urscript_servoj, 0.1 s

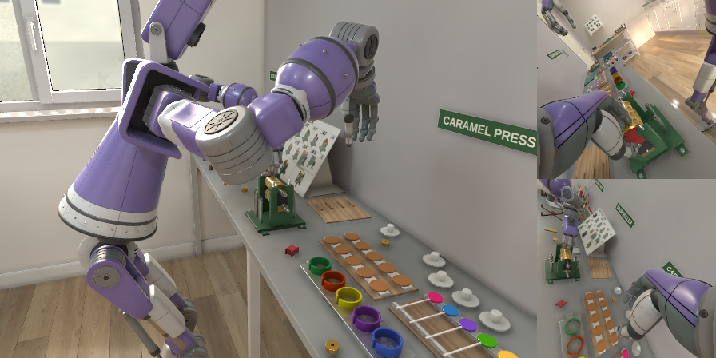R joints 86 84 -35 106 107 -84 -15, 418 -351 390, 0 0 -100, 76 65 0, 38, tips 15 20 124, 21 73 125, 4 73 126, -13 74 122. L joints 103 57 -95 114 107 -52 -46, 402 113 165, 0 0 -100, 3 100 0, 37, tips 15 -21 124, 24 -73 125, 6 -73 125, -10 -40 63. Torso joints 471. Base. Camera -46 -1039 592, 34 87 -35, 93 -36 1
servoj([1.4987, 1.4602, -0.6049, 1.8557, 1.8615, -1.4641, -0.2623]) # right
rq_move(154) # right
set_thumb([0.015, 0.020, 0.124]) # right
set_index([0.021, 0.073, 0.125]) # right
set_middle([0.004, 0.073, 0.126]) # right
set_ring([-0.013, 0.074, 0.122]) # right
servoj([1.7957, 1.0009, -1.6529, 1.9814, 1.8701, -0.9123, -0.7961]) # left
rq_move(156) # left
set_thumb([0.015, -0.021, 0.124]) # left
set_index([0.024, -0.073, 0.125]) # left
set_middle([0.006, -0.073, 0.125]) # left
set_ring([-0.010, -0.040, 0.063]) # left
set_torso([0.471])
set_base([0.000, 0.000, 0.0000])

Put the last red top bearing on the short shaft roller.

set_middle([0.004, 0.073, 0.125]) # right
set_ring([-0.013, 0.073, 0.122]) # right
rq_move(155) # left
set_ring([-0.010, -0.040, 0.066]) # left
